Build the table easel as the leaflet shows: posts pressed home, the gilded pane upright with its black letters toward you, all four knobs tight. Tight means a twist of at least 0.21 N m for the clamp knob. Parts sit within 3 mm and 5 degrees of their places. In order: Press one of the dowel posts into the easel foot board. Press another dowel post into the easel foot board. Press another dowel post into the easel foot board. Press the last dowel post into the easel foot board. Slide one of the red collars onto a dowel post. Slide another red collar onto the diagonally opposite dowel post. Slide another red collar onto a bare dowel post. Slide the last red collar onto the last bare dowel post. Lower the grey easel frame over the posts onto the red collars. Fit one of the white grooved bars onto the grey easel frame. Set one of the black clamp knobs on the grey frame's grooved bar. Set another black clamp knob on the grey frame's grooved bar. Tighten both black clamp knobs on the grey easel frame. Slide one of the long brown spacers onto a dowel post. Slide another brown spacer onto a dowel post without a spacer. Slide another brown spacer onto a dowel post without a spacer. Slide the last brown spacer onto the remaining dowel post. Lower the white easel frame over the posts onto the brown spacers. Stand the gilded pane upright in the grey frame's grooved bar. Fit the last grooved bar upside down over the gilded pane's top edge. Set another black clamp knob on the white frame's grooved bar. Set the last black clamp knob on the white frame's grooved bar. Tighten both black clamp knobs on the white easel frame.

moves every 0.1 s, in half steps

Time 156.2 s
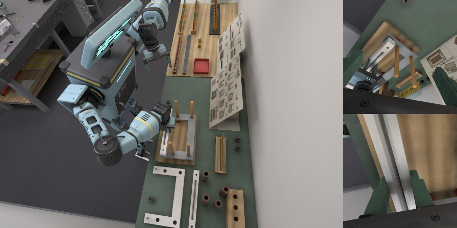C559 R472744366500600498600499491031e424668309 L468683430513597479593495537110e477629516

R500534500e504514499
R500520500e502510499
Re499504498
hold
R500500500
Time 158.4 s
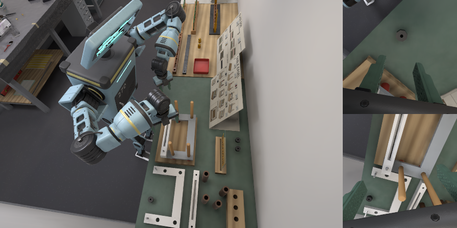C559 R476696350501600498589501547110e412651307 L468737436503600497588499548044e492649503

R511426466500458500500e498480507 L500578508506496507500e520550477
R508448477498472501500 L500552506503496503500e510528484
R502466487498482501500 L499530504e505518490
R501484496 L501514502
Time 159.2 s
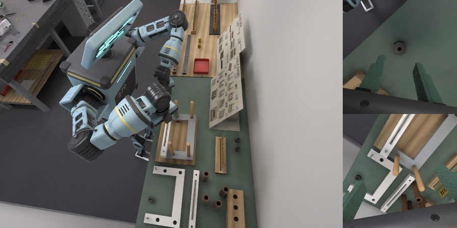C559 R478683344500600497574502567110e412648308 L468750438499600500586500550044e495657499

L500512500
L500528500
L500544500
L499552498
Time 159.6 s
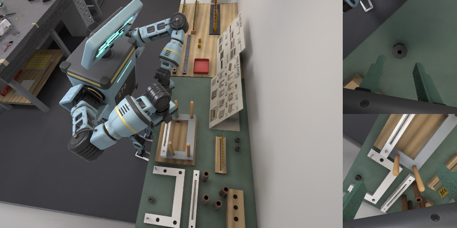C559 R478683344500600497575502567110e412648308 L468756438499600500586500550044e496661498

L500550500
L500544500
L500542500e503524482
L500540500
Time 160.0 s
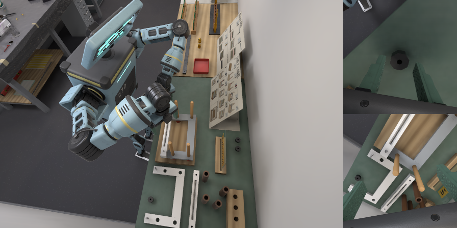C559 R478683344500600497575502567110e412648308 L468765438499600500586500550044e498668494

L500532500
L500524500
hold
hold
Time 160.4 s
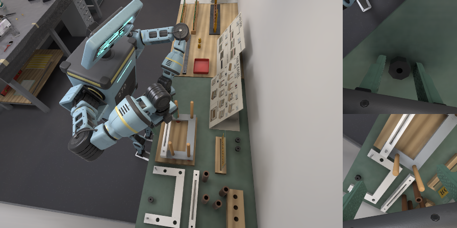C559 R478683344500600497575502567110e412648308 L468772438499600500586501550044e498672493

L500500500
hold
L500500500502500499460
L500500500502500499460
L500500500500500500461
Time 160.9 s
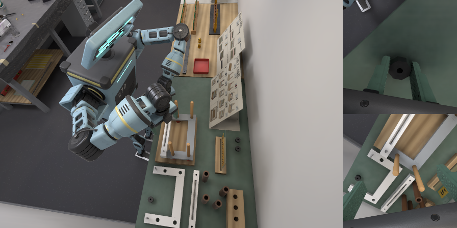C559 R478683344500600497575502567110e412648308 L468772438500600501586500550029e498672492

hold
L500496500
L500482500
L501464498
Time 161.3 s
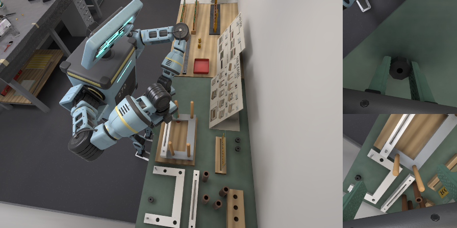C559 R478683344500600497575502567110e412648308 L468770438500600501586500550029e498670493

L502438485
L503414470500498500500
L508402450500494500500e485438484
L510402430500490500500e484442467
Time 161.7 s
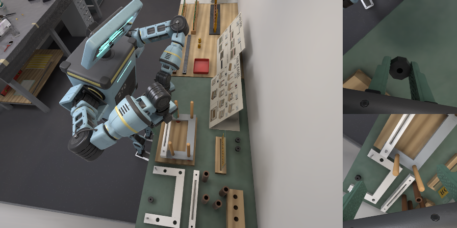C559 R478683344500600497575502567110e412648308 L469756433500600500586500551029e496659493

L510404416500488500500e481450451
L511414411500488500500e481462443
L514428402500488500500
L513452398500488500500
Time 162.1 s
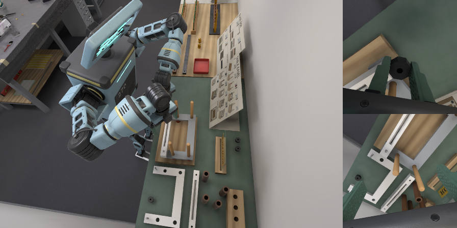C559 R478683344500600497575502567110e412648308 L472734412500600501580500560029e492651480

L512484413
L511512438
L505526469498498501500
L502524491
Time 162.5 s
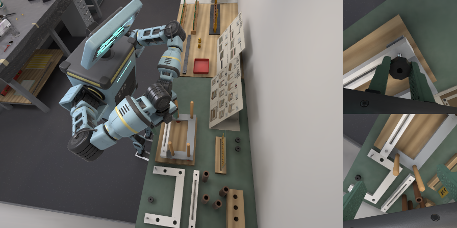C559 R478683344500600497575502567110e412648308 L474734397499600501578500563029e490654468

L500516500
hold
L500500500
hold
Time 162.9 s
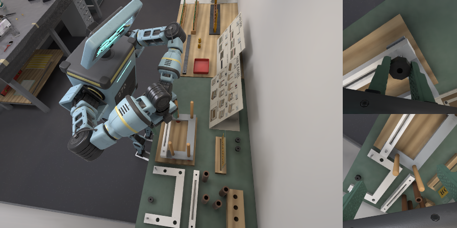C559 R478683344500600497575502567110e412648308 L474736397500600500578500563029e490656468

hold
L500504500
L500508500
L500512500
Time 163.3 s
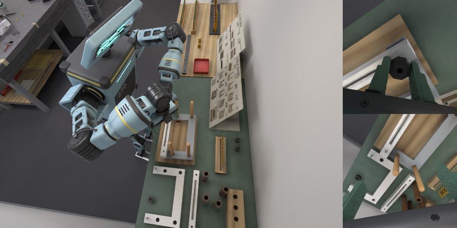C559 R478683344500600497575502567110e412648308 L474737397500600500578500563029e490656468

L500512500e498500494
L500510500
L500510500
L500510500
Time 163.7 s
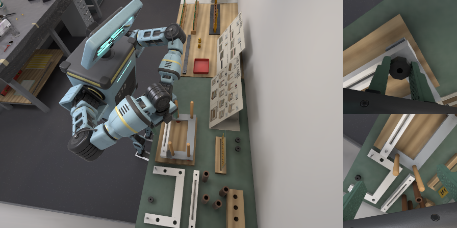C559 R478683344500600497575502567110e412648308 L474740398500600500578500563029e490656467

L500510500
hold
L500502500
hold
hold
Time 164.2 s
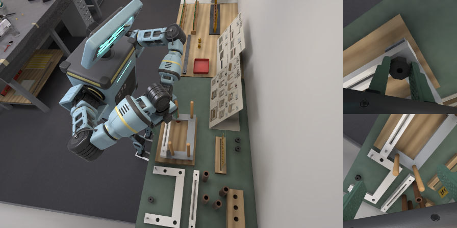C559 R478683344500600497575502567110e412648308 L474741398500600500578500563029e490657467

R495510489499504498460
R489522472497512497460
R480542447495522497460
R470558428493530496460
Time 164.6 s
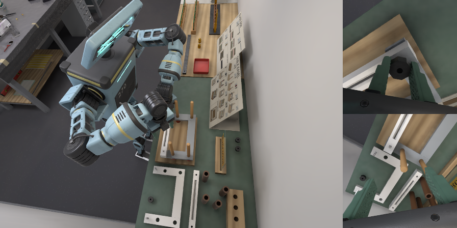C559 R476688338501600495580502560076e408651304 L474741398500600500578500563029e490657467

R464572415489536493468
R463578411488540493500
R465584410486540496500e441538472
R465586412486540496500
